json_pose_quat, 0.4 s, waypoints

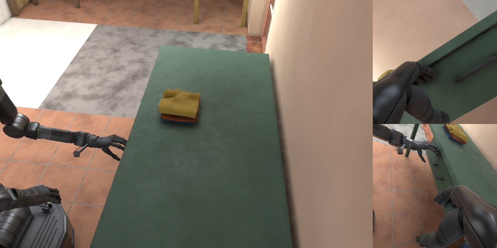R 386 -156 845, -6 6 -100, 59 80 2, 80, tips 15 -1 125, 21 94 125, 4 94 125, -12 94 122, -27 95 107. L 558 244 704, 82 -18 -55, -54 6 -84, 84, tips 14 1 124, 22 -97 125, 4 -97 124, -13 -92 122, -28 -94 108. Base. Camera 967 -752 1878, -7 73 -68, 99 12 2
{"right": {"position": [0.386, -0.156, 0.845], "rotation": [0.039, -0.312, -0.949, -0.021], "gripper": 0.080, "thumb": [0.015, -0.001, 0.125], "index": [0.021, 0.094, 0.125], "middle": [0.004, 0.094, 0.125], "ring": [-0.012, 0.094, 0.122], "little": [-0.027, 0.095, 0.107]}, "left": {"position": [0.558, 0.244, 0.704], "rotation": [0.289, -0.572, 0.668, -0.379], "gripper": 0.084, "thumb": [0.014, 0.001, 0.124], "index": [0.022, -0.097, 0.125], "middle": [0.004, -0.097, 0.124], "ring": [-0.013, -0.092, 0.122], "little": [-0.028, -0.094, 0.108]}, "base": [0.000, 0.000, 0.000]}

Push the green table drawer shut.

{"right": {"position": [0.380, -0.156, 0.847], "rotation": [0.036, -0.319, -0.947, -0.023], "index": [0.021, 0.095, 0.125], "middle": [0.004, 0.095, 0.125], "ring": [-0.012, 0.095, 0.122], "little": [-0.027, 0.096, 0.107]}, "left": {"position": [0.528, 0.244, 0.712], "rotation": [0.269, -0.569, 0.681, -0.374], "gripper": 0.082, "thumb": [0.015, 0.001, 0.124], "index": [0.021, -0.095, 0.125], "middle": [0.004, -0.095, 0.125], "ring": [-0.013, -0.095, 0.121], "little": [-0.028, -0.095, 0.106]}}
